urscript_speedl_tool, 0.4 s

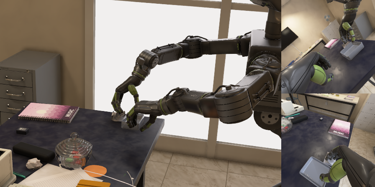R -27 707 1723, 13 87 -48, -98 19 9, 50, tips 15 7 125, 21 66 126, 4 78 125, -12 88 122, -27 89 109. L 22 692 1537, -33 93 17, 82 37 -43, 19, tips 15 -30 124, 21 -64 125, 4 -64 126, -12 -64 121, -27 -66 109. Camera 756, 1 35 94, 100 -4 0

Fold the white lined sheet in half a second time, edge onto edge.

speedl(in_tool([-0.008, 0.003, 0.014, 0.00, 0.00, 0.00]), a=5) # right
rq_move(122) # right
set_thumb([0.000, 0.000, 0.000]) # right
set_index([0.000, 0.000, 0.000]) # right
set_middle([0.000, 0.000, 0.000]) # right
set_ring([0.000, 0.000, 0.000]) # right
set_little([0.000, 0.000, 0.000]) # right
speedl(in_tool([0.000, 0.000, 0.000, 0.00, 0.00, 0.00]), a=5) # left
rq_move(203) # left
set_thumb([0.000, 0.000, 0.000]) # left
set_index([0.000, 0.000, 0.000]) # left
set_middle([0.000, 0.000, 0.000]) # left
set_ring([0.000, 0.000, 0.000]) # left
set_little([0.000, 0.000, 0.000]) # left
